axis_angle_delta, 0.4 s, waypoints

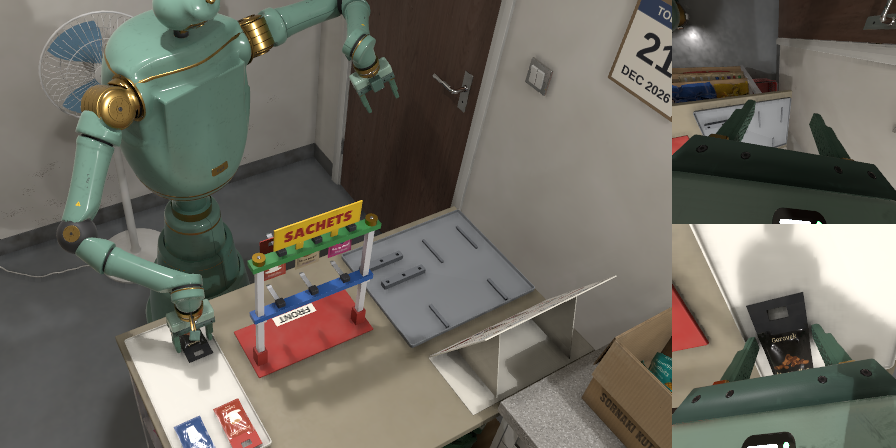R 403 -346 19, 0 0 -100, -33 -94 0, 75. L 380 416 386, 21 37 -90, 45 78 43, 77. Base. Camera 1314 -998 1543, -43 57 -70, 76 65 7

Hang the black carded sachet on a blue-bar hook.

right rotation: -0.25 -0.50 0.83 0.9; gripper: 7.2
left position: 0.1 0.0 0.0
base: 0.0 0.0 0.1
